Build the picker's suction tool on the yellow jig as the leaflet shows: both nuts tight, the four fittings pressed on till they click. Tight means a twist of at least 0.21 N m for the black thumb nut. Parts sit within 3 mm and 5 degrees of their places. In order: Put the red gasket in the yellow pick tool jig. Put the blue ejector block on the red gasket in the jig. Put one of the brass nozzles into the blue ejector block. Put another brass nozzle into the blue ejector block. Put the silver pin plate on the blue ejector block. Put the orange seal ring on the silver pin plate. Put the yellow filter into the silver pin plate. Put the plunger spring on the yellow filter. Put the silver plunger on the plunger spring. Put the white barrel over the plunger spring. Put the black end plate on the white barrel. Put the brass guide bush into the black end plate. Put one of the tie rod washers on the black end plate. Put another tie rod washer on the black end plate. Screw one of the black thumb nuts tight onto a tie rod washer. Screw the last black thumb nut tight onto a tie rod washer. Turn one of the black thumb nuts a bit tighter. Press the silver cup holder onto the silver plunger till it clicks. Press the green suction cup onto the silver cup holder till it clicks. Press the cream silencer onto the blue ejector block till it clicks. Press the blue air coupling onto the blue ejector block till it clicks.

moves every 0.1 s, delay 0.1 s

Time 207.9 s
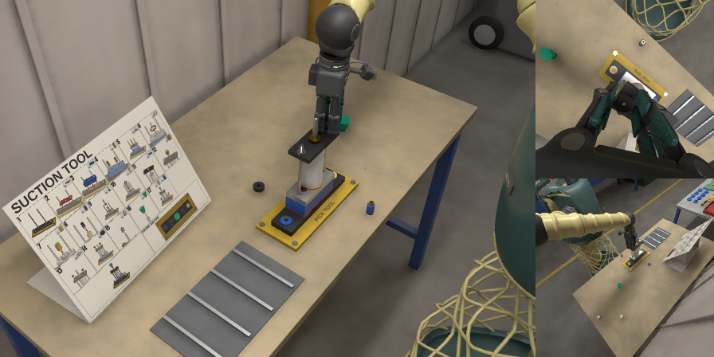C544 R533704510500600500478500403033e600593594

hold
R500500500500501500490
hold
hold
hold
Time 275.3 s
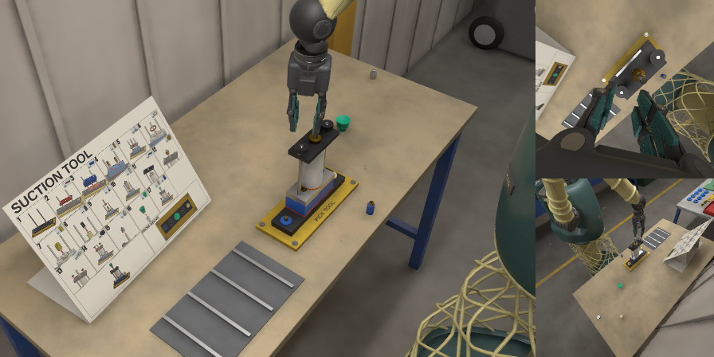C544 R520687493500600500600500495036e599544522

R510490513500466499500e514508547
R510496514500466499500e511510544
R511498514500466500500e509512542
R510500513500466500500e508513540
R510503513500466499500e507516540
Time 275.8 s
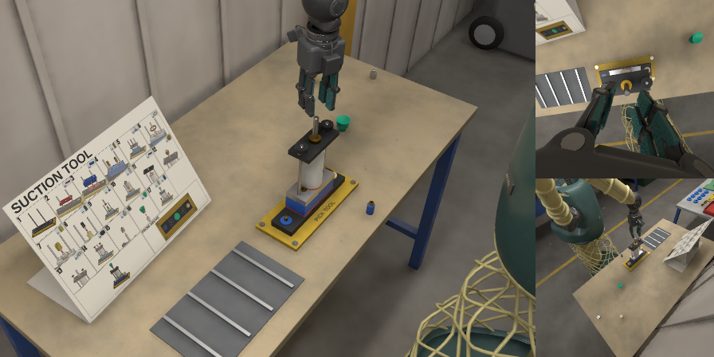C544 R525684501500600500582500557036e606549546

R510505514500467499500e507518539
R511508514500466500500e506519538
R511512513500467500500e503520535
R510522512500470500500e496522530
R507529510500474500500e490521523
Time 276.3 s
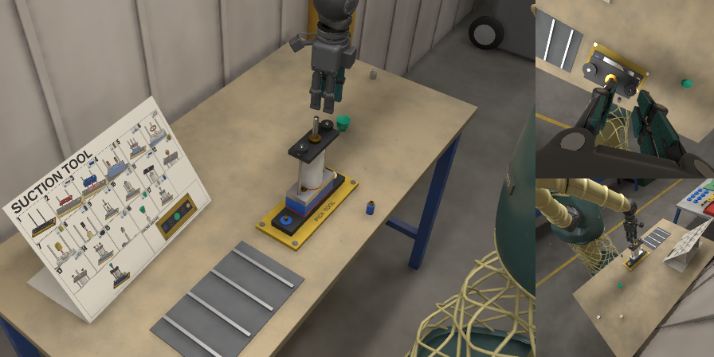C544 R531690508500600500534500594036e608560566

R504527506501484500500e487515512
R502519502501494500500e489508503
R501510499e494502499
R501503499500500500500e498500499
Re500499500
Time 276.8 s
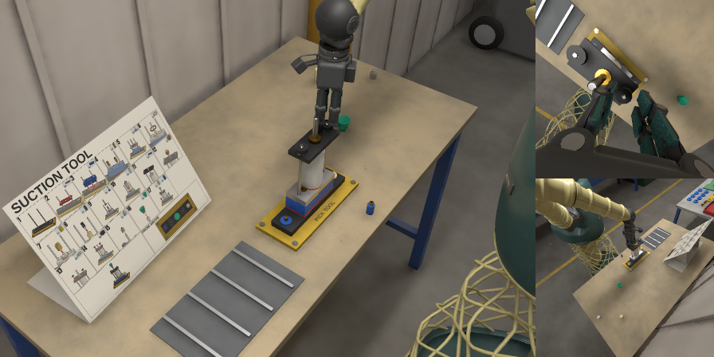C544 R532699510500600500519500598036e603565569

hold
hold
hold
hold
hold
R500505499
